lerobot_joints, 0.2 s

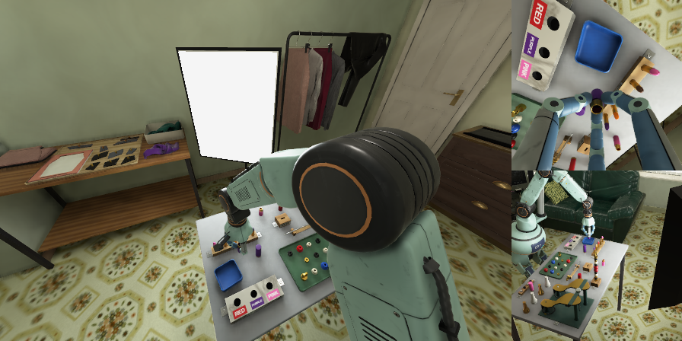R joints -23 20 108 -6 43 15, 408 179 116, 0 0 -100, 98 20 0, 16, tips 0 -16 146, 14 8 146, -14 8 146. Torso joints 194. Base. Camera 63 192 708, 79 -16 -59, -20 -98 0
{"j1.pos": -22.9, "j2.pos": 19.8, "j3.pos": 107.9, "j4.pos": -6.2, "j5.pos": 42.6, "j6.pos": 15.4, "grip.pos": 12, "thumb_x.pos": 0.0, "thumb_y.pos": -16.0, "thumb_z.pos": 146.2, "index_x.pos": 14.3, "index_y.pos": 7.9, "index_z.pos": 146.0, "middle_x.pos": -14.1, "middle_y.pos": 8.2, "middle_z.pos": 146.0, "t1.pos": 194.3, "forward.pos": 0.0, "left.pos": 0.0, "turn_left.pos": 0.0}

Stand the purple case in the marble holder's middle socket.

{"j1.pos": -24.4, "j2.pos": 15.5, "j3.pos": 118.4, "j4.pos": -7.2, "j5.pos": 37.0, "j6.pos": 18.1, "grip.pos": 1, "thumb_x.pos": 0.0, "thumb_y.pos": -7.6, "thumb_z.pos": 142.3, "index_x.pos": 3.8, "index_y.pos": 2.1, "index_z.pos": 141.0, "middle_x.pos": -3.8, "middle_y.pos": 2.2, "middle_z.pos": 141.0, "t1.pos": 194.3, "forward.pos": -0.1, "left.pos": 0.0, "turn_left.pos": 0.0}
